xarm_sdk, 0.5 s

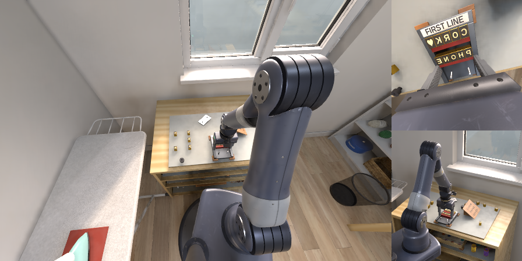R 399 124 49, 0 0 -100, 35 -94 0, 79. Base. Head 15 55. Camera 10 172 724, 56 15 -82, 26 -97 0
arm.set_servo_cartesian([399.0, 123.7, 48.9, 179.9, 0.3, 20.3])
arm.set_gripper_position(613)
base.move(0.0, 0.0, 0.0)
head.move(14.9, 54.9)

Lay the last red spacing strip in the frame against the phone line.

arm.set_servo_cartesian([411.1, 127.9, 48.9, 180.3, 0.3, 20.3])
arm.set_gripper_position(732)
